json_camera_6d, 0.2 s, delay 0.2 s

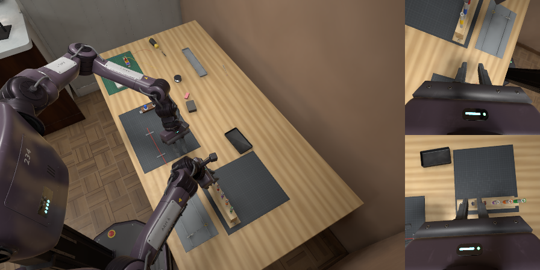R 45 162 1033, 50 24 83, 49 71 -51, 20. L -88 72 1100, 25 84 48, -74 49 -47, 26. Base. Camera 1905, -5 -55 -83
{"right": {"position": [0.045, 0.162, 1.033], "rotation": [0.714, -0.658, -0.240, 0.486, 0.712, -0.506], "gripper": 0.020}, "left": {"position": [-0.088, 0.072, 1.100], "rotation": [0.629, 0.238, -0.740, -0.736, 0.490, -0.467], "gripper": 0.026}, "base": [0.000, 0.000, 0.000]}

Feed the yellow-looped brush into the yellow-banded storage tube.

{"right": {"position": [0.077, 0.178, 0.959], "rotation": [0.714, -0.657, -0.242, 0.485, 0.713, -0.506], "gripper": 0.020}, "left": {"position": [-0.079, 0.137, 1.080], "rotation": [0.825, 0.134, -0.549, -0.500, 0.625, -0.599], "gripper": 0.026}, "base": [0.000, 0.000, 0.000]}
